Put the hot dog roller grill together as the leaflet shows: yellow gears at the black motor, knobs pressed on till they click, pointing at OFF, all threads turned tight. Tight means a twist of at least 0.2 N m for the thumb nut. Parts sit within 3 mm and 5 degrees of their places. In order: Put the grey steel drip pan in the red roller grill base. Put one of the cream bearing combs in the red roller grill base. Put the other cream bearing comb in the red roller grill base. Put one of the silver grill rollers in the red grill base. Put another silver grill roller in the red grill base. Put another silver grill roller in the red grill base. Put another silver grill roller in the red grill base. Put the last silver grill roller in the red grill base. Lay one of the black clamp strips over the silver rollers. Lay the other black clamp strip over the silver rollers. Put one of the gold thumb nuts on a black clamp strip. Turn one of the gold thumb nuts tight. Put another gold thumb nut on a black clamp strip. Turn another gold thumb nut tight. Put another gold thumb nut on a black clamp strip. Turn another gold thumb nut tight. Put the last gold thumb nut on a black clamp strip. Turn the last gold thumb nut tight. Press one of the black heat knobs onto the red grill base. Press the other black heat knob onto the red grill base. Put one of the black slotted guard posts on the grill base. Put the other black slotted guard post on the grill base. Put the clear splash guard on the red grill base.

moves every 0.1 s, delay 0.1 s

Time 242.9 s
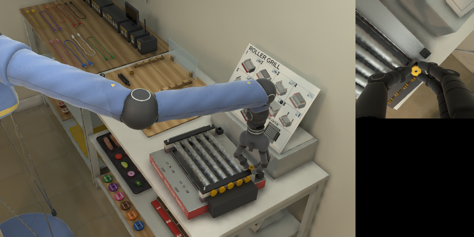C539 R569787530502600499584497445013t500482676i515516677m485517678e468684489

hold
hold
hold
R498498500501500501500t500507498i500495499m500494498
R498497500502499502500t500501500i500499500m500499500
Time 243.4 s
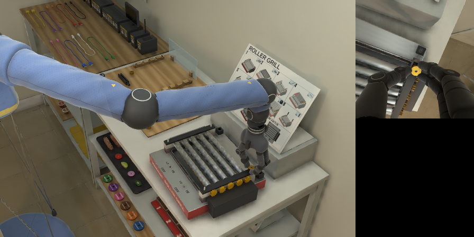C539 R569787530502600498572497431013t500482675i515517677m485517678e468684490

R498497500502494501500t500499500i500501500m500501500
R497498500501487500500t500498500i500503500m500502500
R497498499500472500500t500497499i500504499m500504499
R498498499500458500500t500495500i500505500m500506500
R498498500500452500500t500494500i500505500m500507500
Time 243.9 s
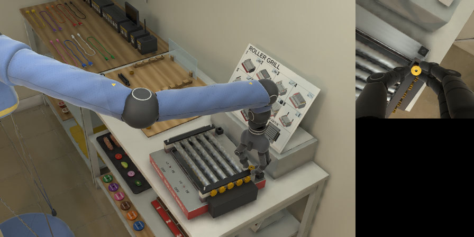C539 R569787529500600500590500457020t500478676i515521677m485521678e469683491

R498498499500452499500t500497501m500504501
R498497499500452499500m500501500e503496507
R498497499500452499500
R498497500500452499500
R499498499500453500500t500499500
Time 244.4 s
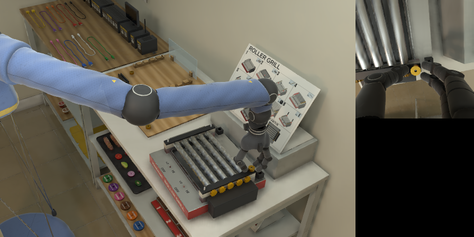C539 R569787529500600500590500544029t500474677i515525678m485525678e469680490

R499498499499453500500e505496513
R499498500499453499500
R499497500500452499500
R499498500500452500500
R499498500500453500500
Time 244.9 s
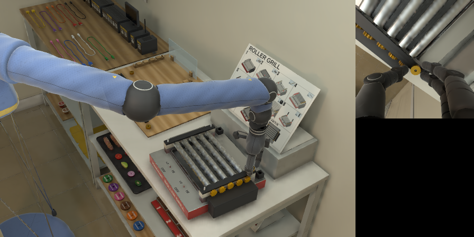C539 R569787528500600500521500598029t500473677i515525678m485525678e469677491

R499498501500453499500e506494511
R499498501500451499500
R499497501500450499500
R499497501500451499500
R499497501500451500500
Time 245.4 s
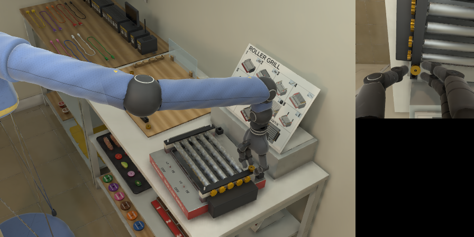C539 R570787529500600500435500576029t500473677i515525678m485525678e470673492

R499498501499450500500
R499498502500450499500
R498498502500451499500
R497498501500451499500e505494510
R497497502500450499500
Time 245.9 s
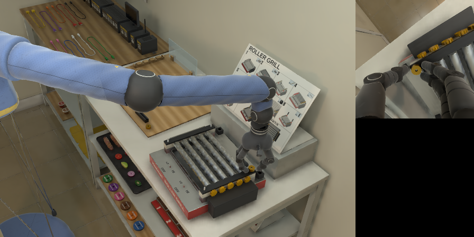C539 R570787529500600500400500493029t500473677i515525678m485525678e471669494

R498497502500450499500
R497498501500451500500
R497498501500451500500
R497498501500450499500
R497497501500449499500e505492510
